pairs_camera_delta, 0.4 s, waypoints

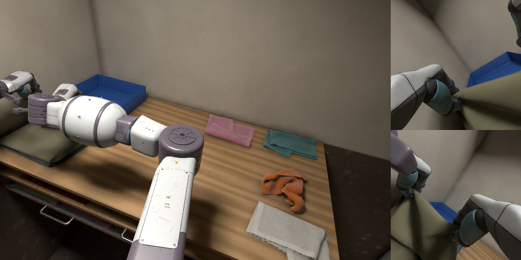R -492 -96 942, -10 35 93, 6 -93 35, 3, tips 22 41 153, 30 64 155, 5 64 155. L -684 -153 988, -11 34 93, -10 93 -35, 2, tips 23 -43 153, 31 -65 156, 7 -66 155. Base. Camera 683, 9 -81 -58

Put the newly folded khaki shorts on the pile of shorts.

R: position x=-43 y=+115 z=-37 rotation rx=-0.2 ry=+0.2 rz=-0.2 grip=-3 thumb thumb_x=+4 thumb_y=+37 thumb_z=-15 index index_x=-1 index_y=-27 index_z=-13 middle middle_x=+2 middle_y=-11 middle_z=-7 | L: position x=-45 y=+116 z=-37 rotation rx=-0.1 ry=-0.1 rz=+0.0 grip=-2 thumb thumb_x=+3 thumb_y=-37 thumb_z=-16 index index_x=-4 index_y=+27 index_z=-13 middle middle_x=+0 middle_y=+11 middle_z=-6 | base forward=+0 left=+0 turn_left=+0.0
